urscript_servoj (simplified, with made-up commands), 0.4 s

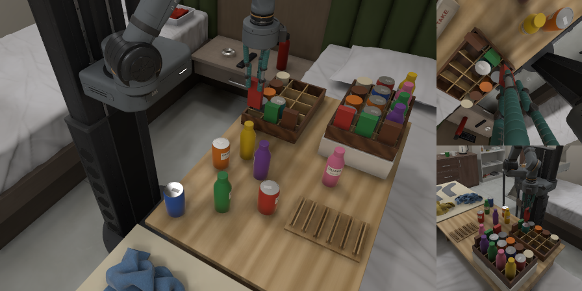R joints 39 -104 30 102 -15 56 49, 341 234 970, 0 0 -100, 1 -100 0, 30. Torso joints 787. Base. Camera 719 -603 1562, -38 62 -69, 85 53 0
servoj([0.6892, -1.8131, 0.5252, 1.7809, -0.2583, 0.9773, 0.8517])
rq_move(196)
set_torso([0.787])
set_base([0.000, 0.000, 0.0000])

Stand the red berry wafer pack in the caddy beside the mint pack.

servoj([0.6977, -1.8261, 0.5572, 1.7896, -0.2524, 0.9279, 0.8761])
rq_move(206)
set_base([0.000, 0.000, 0.0002])
